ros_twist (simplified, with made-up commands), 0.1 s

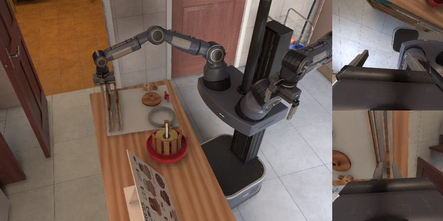R 640 -400 142, 0 0 -100, 95 -33 0, 25. L 180 359 404, 0 0 -100, 0 -100 0, 110. Base. Camera 1014 874 1233, -37 -62 -69, -85 52 0

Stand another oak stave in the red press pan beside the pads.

right_twist: {linear: {x: 0.001, y: 0.004, z: -0.073}, angular: {x: 0.00, y: 0.00, z: -0.09}}
right_gripper: {position: 0.025}
left_twist: {linear: {x: 0.000, y: 0.000, z: 0.000}, angular: {x: 0.00, y: 0.00, z: 0.00}}
left_gripper: {position: 0.110}
cmd_vel: {linear: {x: 0.000, y: 0.000}, angular: {z: 0.00}}
